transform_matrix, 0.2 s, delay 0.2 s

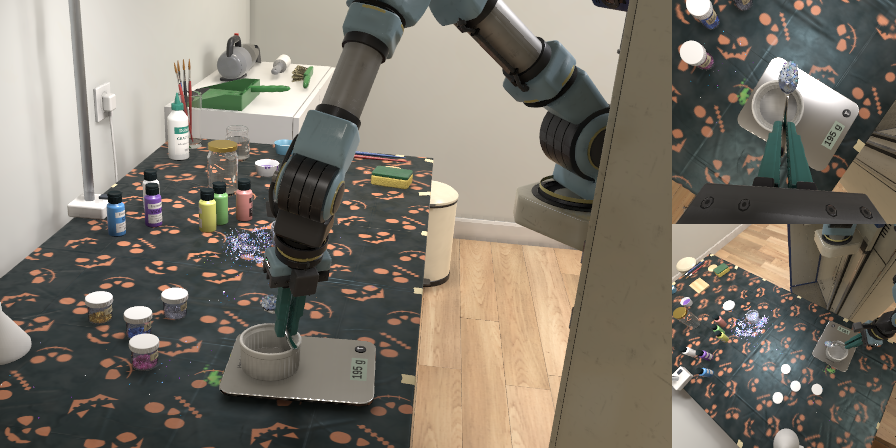R 669 -218 100, -7 -28 -96, -96 26 0, 7. Camera 1222 588 663, -57 -73 -38, -80 60 5
matrix: -0.253 -0.965 -0.072 0.669 -0.923 0.263 -0.282 -0.218 0.292 -0.005 -0.957 0.100; gripper: 0.007

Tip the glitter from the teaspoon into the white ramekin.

matrix: -0.241 -0.969 -0.060 0.691 -0.927 0.248 -0.282 -0.178 0.289 -0.012 -0.957 0.100; gripper: 0.000
